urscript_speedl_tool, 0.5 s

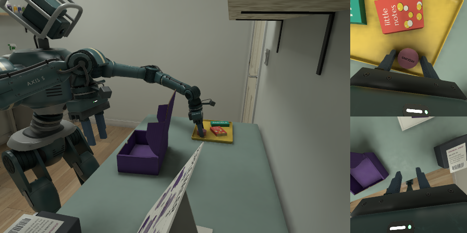R -216 300 612, 16 98 -7, -39 -1 -92, 38. L 146 503 1119, 27 96 -2, -12 1 -99, 66. Base. Camera 523, 1 35 94, 100 -2 0

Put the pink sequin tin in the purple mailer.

speedl(in_tool([0.000, 0.000, 0.000, 0.00, 0.00, 0.00]), a=5) # right
rq_move(166) # right
speedl(in_tool([0.000, 0.000, 0.000, 0.00, 0.00, 0.00]), a=5) # left
rq_move(126) # left
set_base([0.000, 0.000, 0.000])
